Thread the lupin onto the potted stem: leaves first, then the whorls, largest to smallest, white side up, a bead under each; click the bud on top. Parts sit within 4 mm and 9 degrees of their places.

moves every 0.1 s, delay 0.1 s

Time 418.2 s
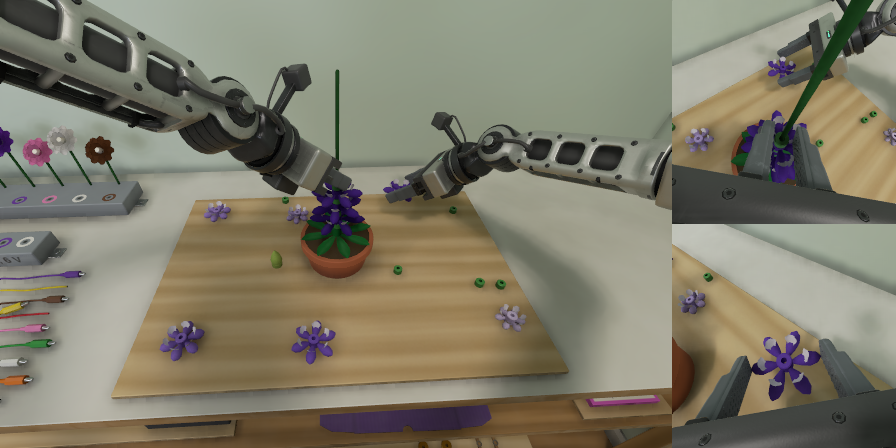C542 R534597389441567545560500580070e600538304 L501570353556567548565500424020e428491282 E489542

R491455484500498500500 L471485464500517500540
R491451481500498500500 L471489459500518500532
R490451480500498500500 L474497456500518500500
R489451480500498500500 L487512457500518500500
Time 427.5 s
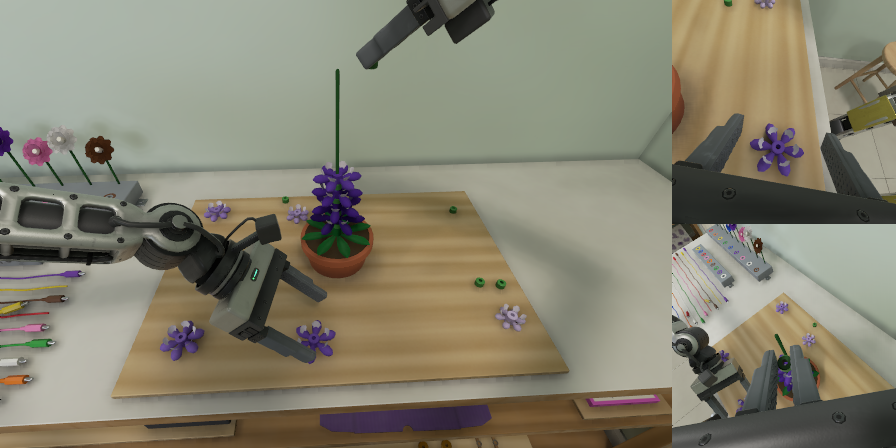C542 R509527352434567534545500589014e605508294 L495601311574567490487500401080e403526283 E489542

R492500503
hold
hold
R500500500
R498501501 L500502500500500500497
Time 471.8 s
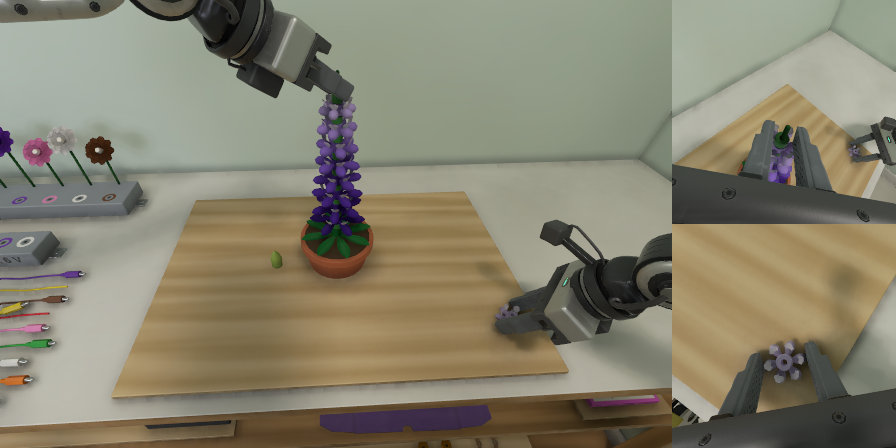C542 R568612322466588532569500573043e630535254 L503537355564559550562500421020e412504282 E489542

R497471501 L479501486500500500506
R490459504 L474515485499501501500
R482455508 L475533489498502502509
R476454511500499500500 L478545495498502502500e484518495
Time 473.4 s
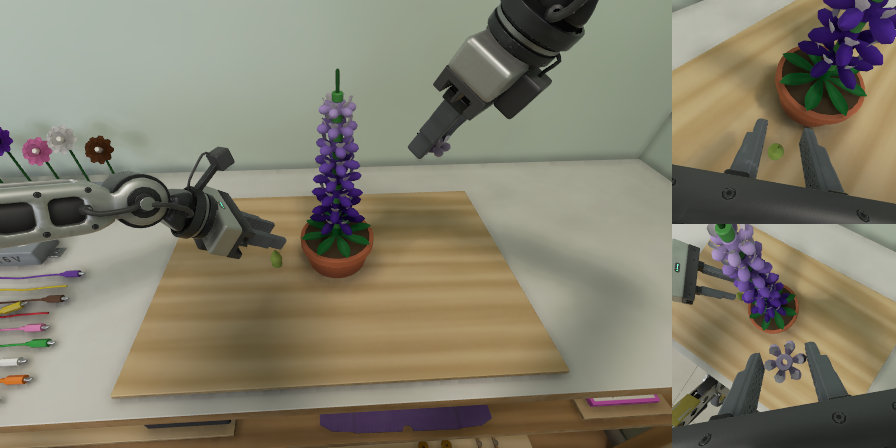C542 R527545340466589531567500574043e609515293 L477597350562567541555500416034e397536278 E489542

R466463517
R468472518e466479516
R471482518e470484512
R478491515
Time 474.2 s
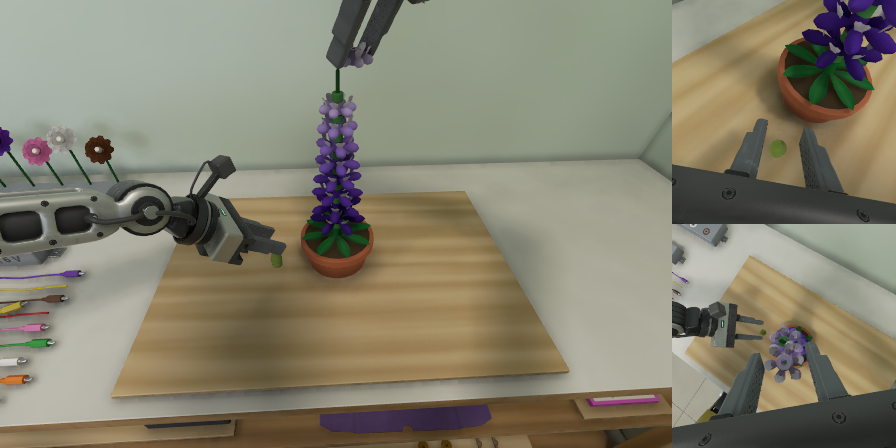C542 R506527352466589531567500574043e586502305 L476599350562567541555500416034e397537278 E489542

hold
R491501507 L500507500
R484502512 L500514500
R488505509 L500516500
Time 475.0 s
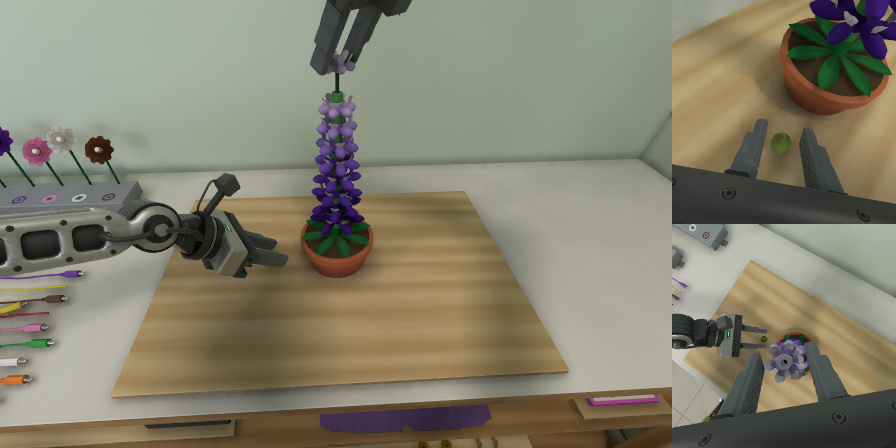C542 R501531355465589531567500574043e582503307 L477607350562567541555500416034e398542278 E489542

R501512500 L500505500
R501510500 L500503500
R500507500 L500502500
R500504500 L500501500
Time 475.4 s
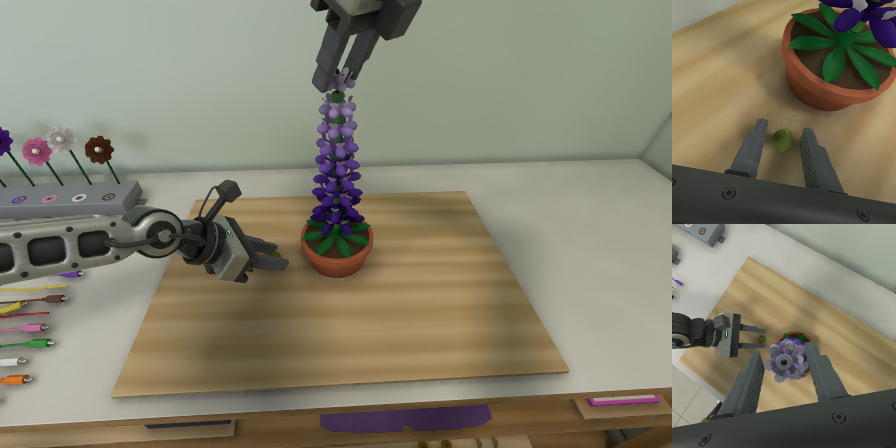C542 R501536355465588531567500574043e583505308 L476609350562567541555500416034e398544278 E489542

hold
hold
R500500500500500500509 L500500500500500500479
hold
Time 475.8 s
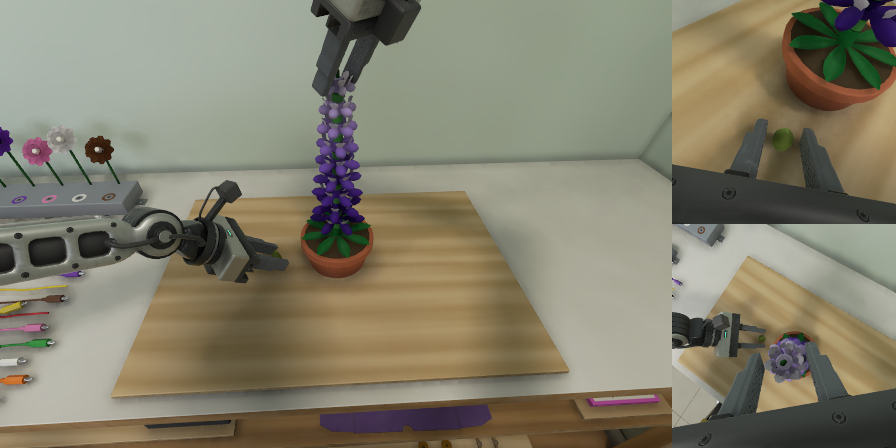C542 R501536355465588531567500574052e583506308 L476610350562567541555500416020e399544278 E489542

hold
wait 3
R507498493501498502500 L500488500
R515495486503497503500 L500474500
R523492482505495506500 L502461500e496472500
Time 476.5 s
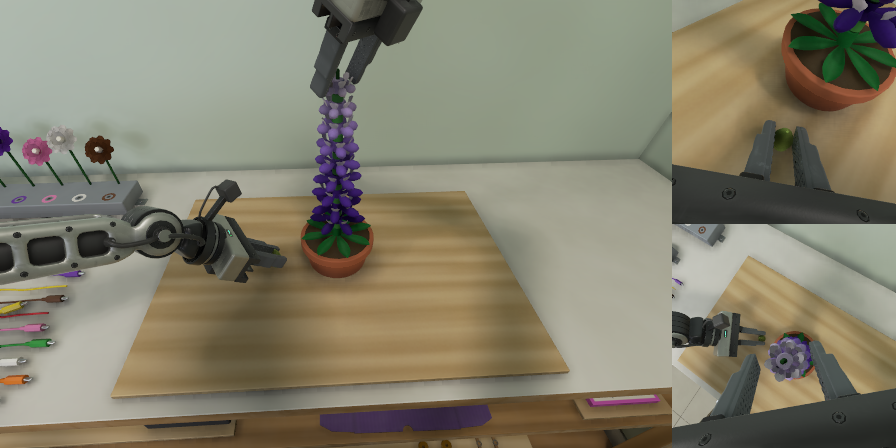C542 R502536354464588531566500575052e585506307 L477608350562567541555500416019e398543278 E489542

R526492482506493508500 L504454499
R530492484507492509500 L506451499
R531491487507491510500e541516472 L507451499
R528491490506492509500 L507451499
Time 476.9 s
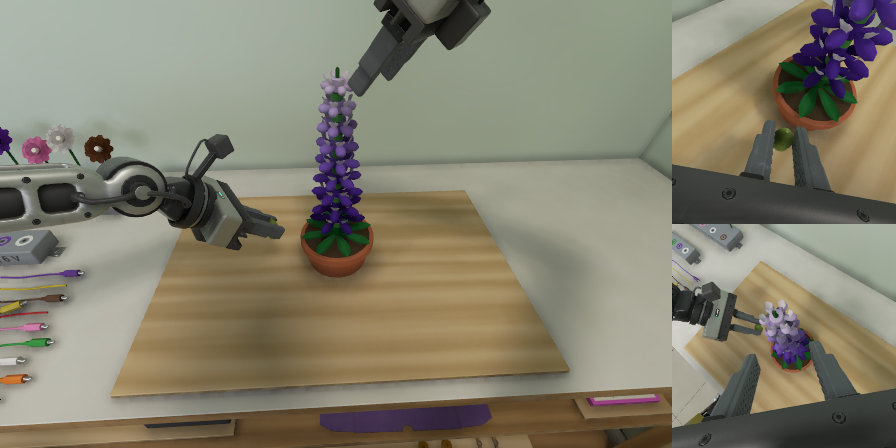C542 R513532347452580535559500581052e602511299 L478589350562567541555500417019e396530278 E489542

R524493492504494507500 L508451499
R518496493502496504500 L508452499
R512497496 L508452499
R506498498 L508451499
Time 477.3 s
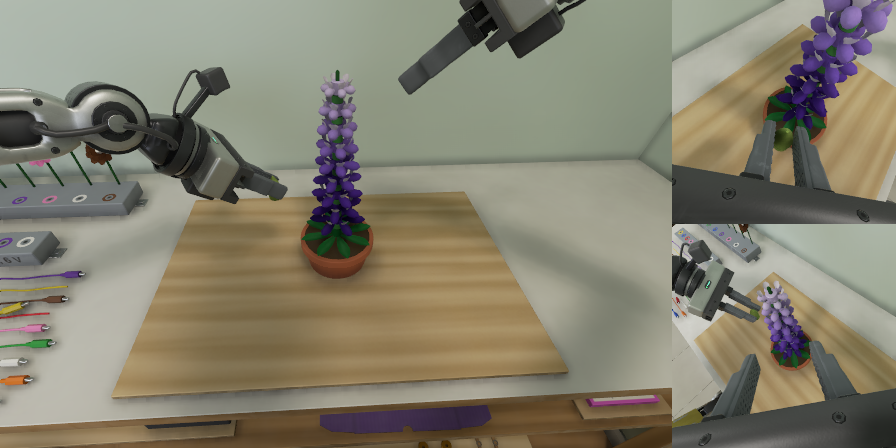C542 R524530343440572535551500586052e614518288 L481566350562567541555500416019e397517276 E489542

R502499499500500500500 L508451500
L508451500
L508452499
L510452500e512477500
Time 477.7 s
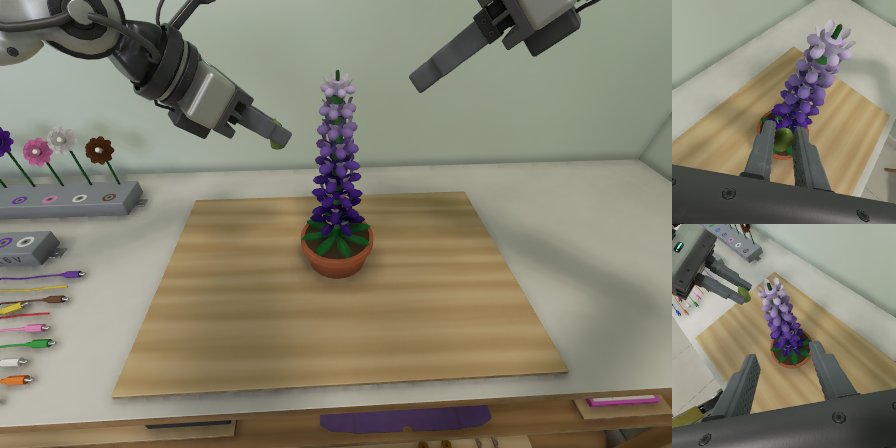C542 R525529342440572535551500586052e615518288 L485547349562567541555500416019e399511276 E489542

L514455502e516478502
L519465505e520483507
L522478508e522489510
R500500501 L520489508e519494509
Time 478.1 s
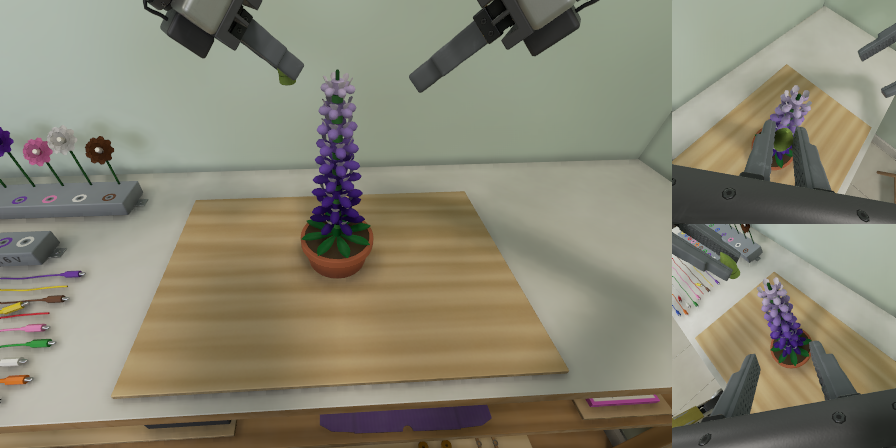C542 R525529342440572535551500586052e614518288 L492527350562567541555500416019e408501279 E489542

L515497506e514497507
L508500503
hold
hold
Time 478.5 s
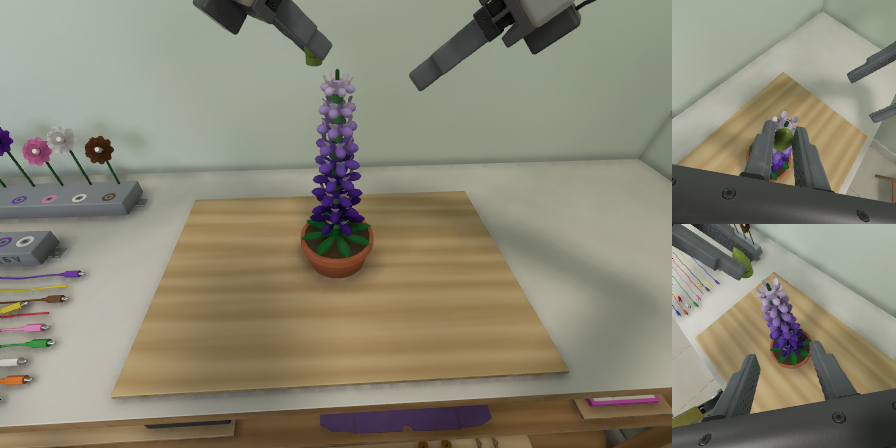C542 R525529342440572535551500586052e614518288 L497525353562567541555500416019e412500280 E489542

L508501504
L516501507
L517501507
L511502505
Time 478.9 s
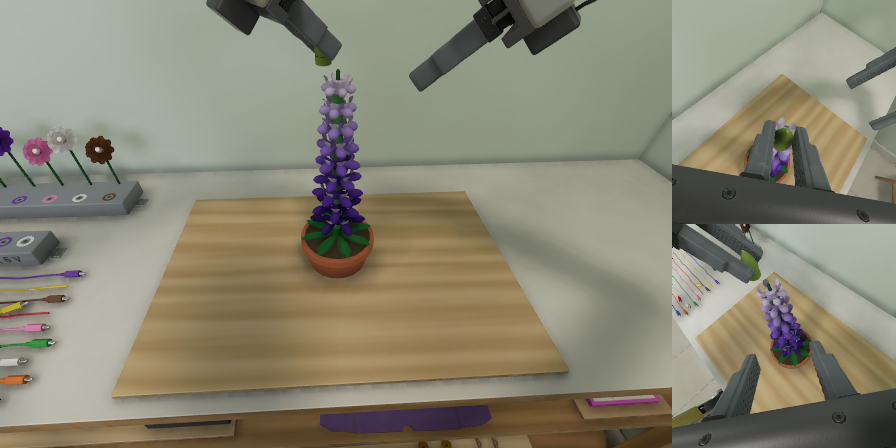C542 R525529342440572535551500586052e614518288 L501526354562567541555500416019e415500282 E489542

L505504503
L501506501
L500507500
L500507500
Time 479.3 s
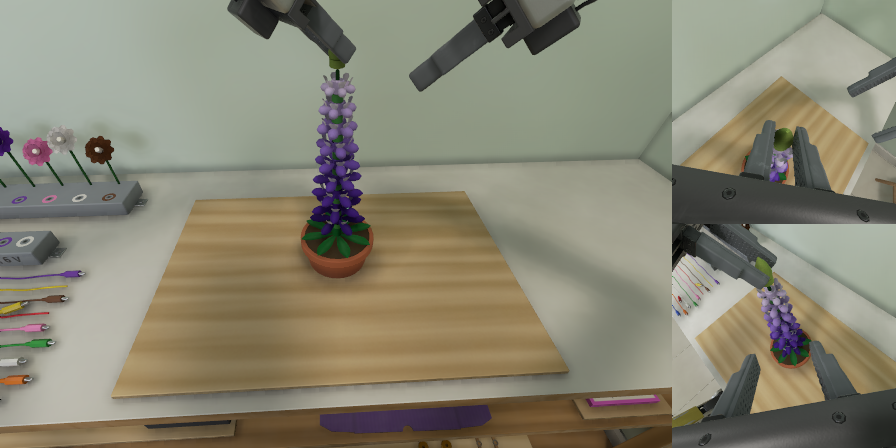C542 R525529342440572535551500586052e614518288 L503528355562567541555500416019e418501284 E489542

L500509500
L500510500
L500510500
L500514500
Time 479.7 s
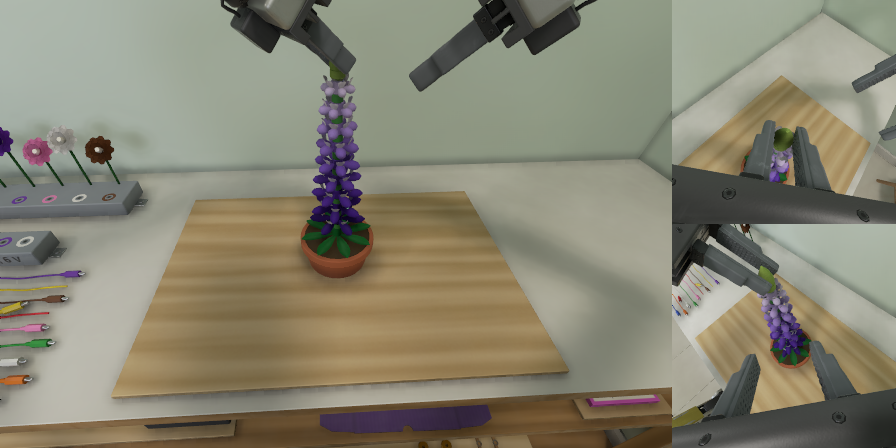C542 R525529343440572535551500586052e614518288 L504530355562566541555500416019e417502284 E489542

L500514500
hold
hold
L500506500
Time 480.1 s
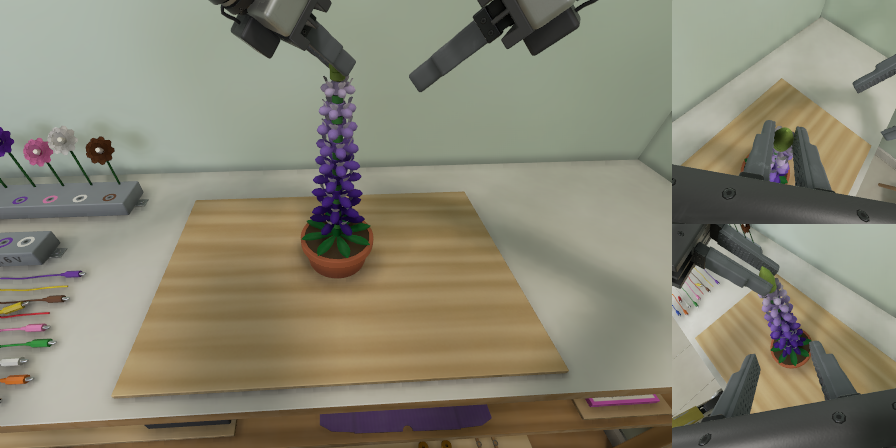C542 R525529343440572535551500586052e614518288 L504530356563565543555501417019e416502284 E489542

L500499500
L500497500
hold
hold
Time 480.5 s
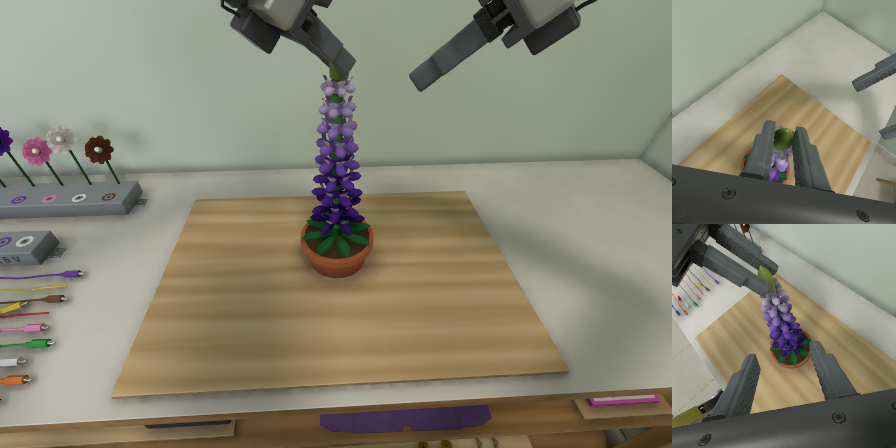C542 R525529342440572535551500586052e614518288 L504530355562567541555500416019e417502284 E489542

hold
L500497500500500499513
hold
hold
hold
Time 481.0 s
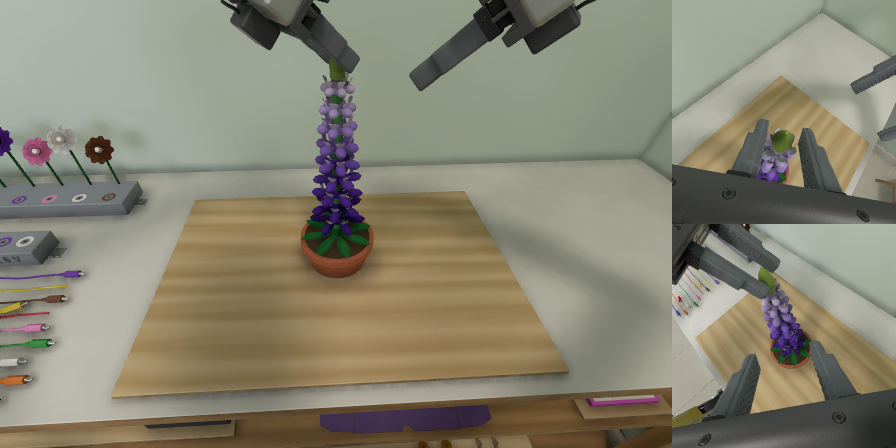C542 R525529342440572535551500586052e614518288 L504529355562567541555500416032e417502284 E489542

L498501499
L490499494
L481496488
L472493481
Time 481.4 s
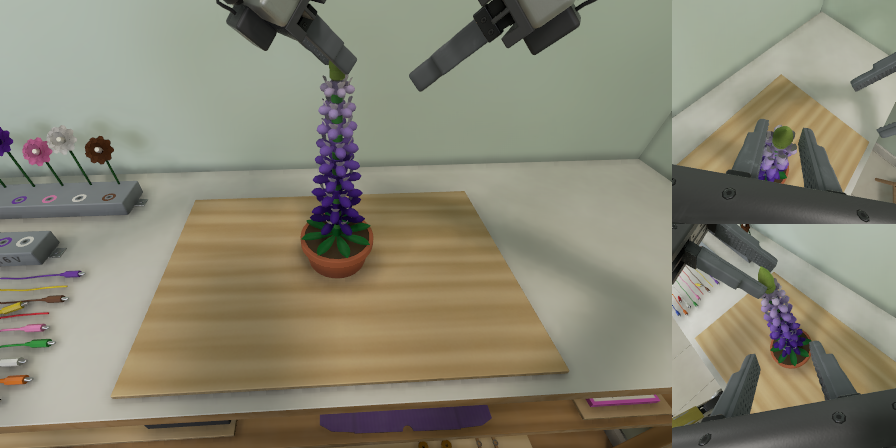C542 R525529342440572535551500586052e614518288 L502529354562567541555500416032e415502283 E489542

L467492478
L468492479
L473494482e477498480
L480496487
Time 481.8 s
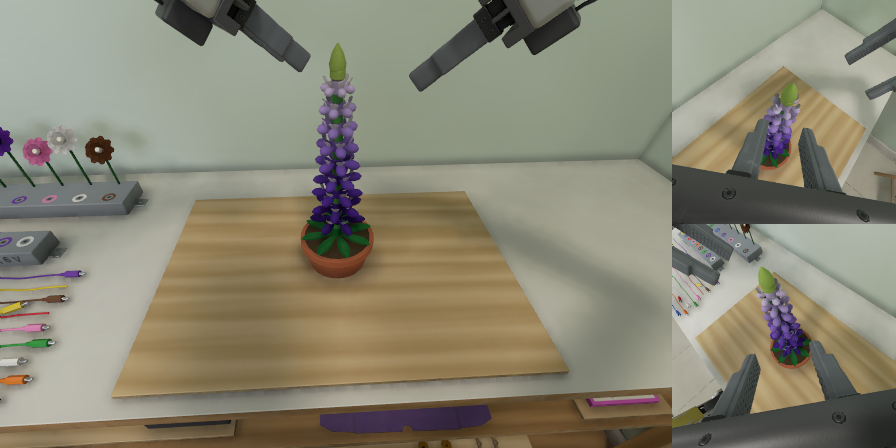C542 R525529342440572535551500586052e614518288 L488525345562566541555500416032e401501272 E489542

L487497491
L494499496
hold
L500500500
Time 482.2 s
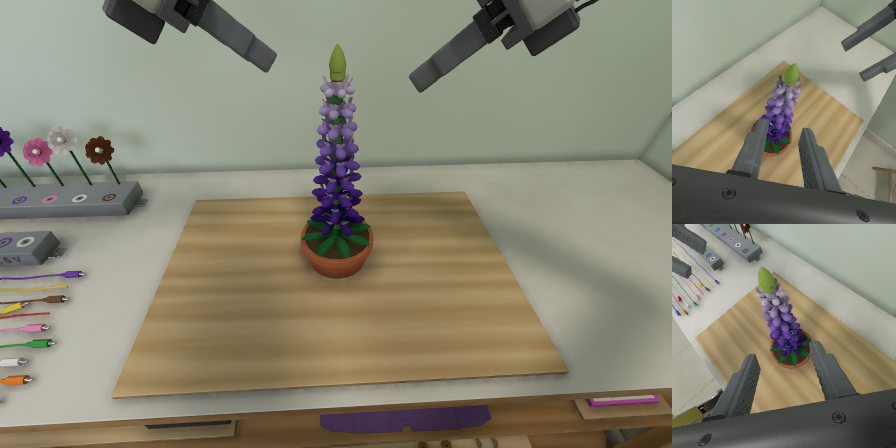C542 R525529342440572535551500586052e614518288 L483525342562567541555500416032e398501270 E489542

hold
hold
hold
hold
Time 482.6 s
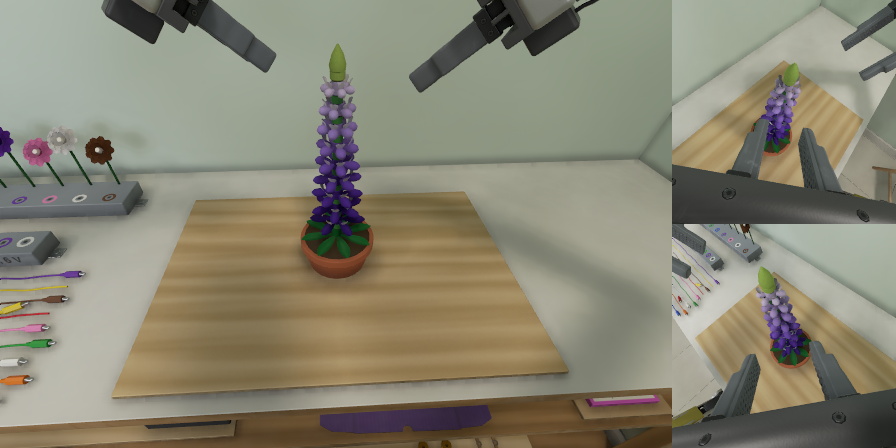C542 R525529342440572535551500586052e614518288 L483525342562567541555500416032e398501270 E489542

hold
hold
hold
hold
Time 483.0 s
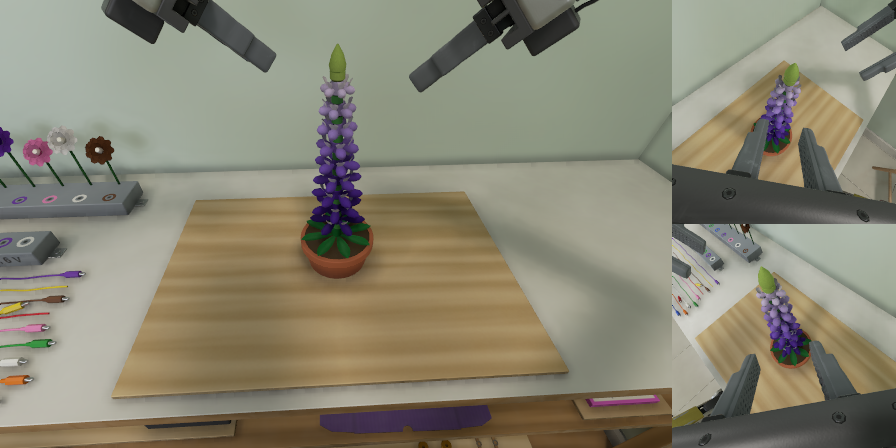C542 R525529342440572535551500586052e614518288 L483525342562567541555500416032e398501270 E489542

done
